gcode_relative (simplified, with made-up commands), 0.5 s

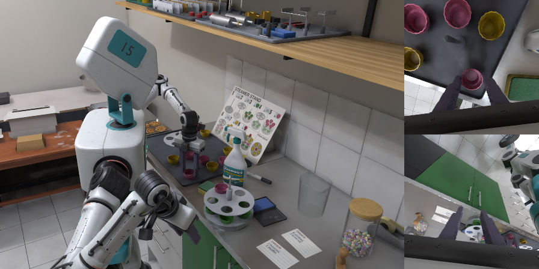R 263 -369 212, 34 37 -86, -73 68 0, 44. L 323 237 37, 0 0 -100, 80 -60 0, 54. Base. Camera 197 -1117 878, 12 89 -43, 99 -12 2

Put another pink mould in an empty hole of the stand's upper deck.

T2 G91 G1 X1.6 Y-5.8 Z21.0 A0.0 B0.0 C0.0 S43.6
